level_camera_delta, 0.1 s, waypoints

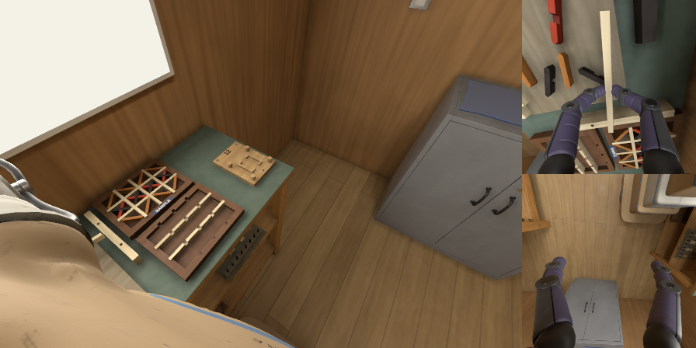R 451 349 -60, 0 100 0, -85 0 52, 126, tips 0 -74 146, 0 74 147. L -525 618 247, 0 100 0, -70 0 71, 3, tips 0 10 145, 0 -10 146. Base. Head 31 49. Camera 692, 0 75 66, 100 0 0

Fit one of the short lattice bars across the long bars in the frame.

R500500500500500500500 L540500520500518499497t500472482i500541469 B500500499 E497500
